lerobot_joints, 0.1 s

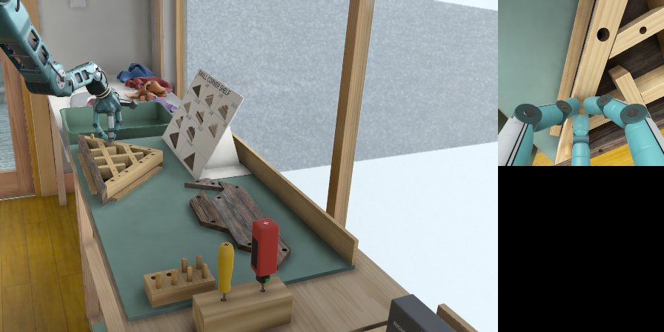R joints -57 33 54 -22 -54 -145, 396 429 79, 0 -2 -100, -87 -49 1, 5, tips 0 -10 152, 10 6 151, -9 5 151. Torso joints 810. Base. Camera 99 -1331 725, 39 83 -39, 91 -41 4
{"j1.pos": -57.4, "j2.pos": 33.1, "j3.pos": 54.3, "j4.pos": -22.5, "j5.pos": -54.1, "j6.pos": -144.6, "grip.pos": 3, "thumb_x.pos": 0.0, "thumb_y.pos": -10.2, "thumb_z.pos": 151.7, "index_x.pos": 10.5, "index_y.pos": 6.1, "index_z.pos": 151.3, "middle_x.pos": -9.0, "middle_y.pos": 5.2, "middle_z.pos": 151.1, "t1.pos": 809.6, "forward.pos": 0.0, "left.pos": 0.0, "turn_left.pos": 0.0}

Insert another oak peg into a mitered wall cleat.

{"j1.pos": -57.3, "j2.pos": 32.6, "j3.pos": 55.3, "j4.pos": -22.3, "j5.pos": -54.5, "j6.pos": -144.9, "grip.pos": 1, "thumb_x.pos": 0.5, "thumb_y.pos": 1.3, "thumb_z.pos": 145.2, "index_x.pos": -3.0, "index_y.pos": -3.9, "index_z.pos": 141.8, "middle_x.pos": 4.6, "middle_y.pos": -1.8, "middle_z.pos": 142.6, "t1.pos": 809.2, "forward.pos": 0.0, "left.pos": 0.0, "turn_left.pos": 0.0}
